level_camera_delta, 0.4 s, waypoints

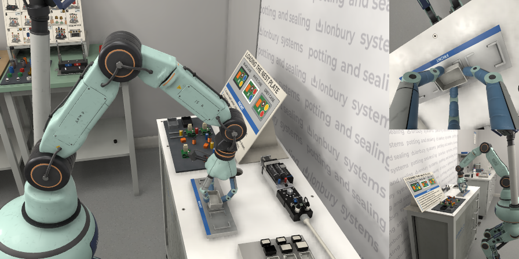R 57 803 897, -17 98 -3, 71 14 68, 43, tips 0 -30 147, 24 14 147, -26 14 147. Base. Camera 845, 0 53 85, 100 0 0

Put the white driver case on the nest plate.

R499503501498504490485t500505498i498498499m505494498 B500500500
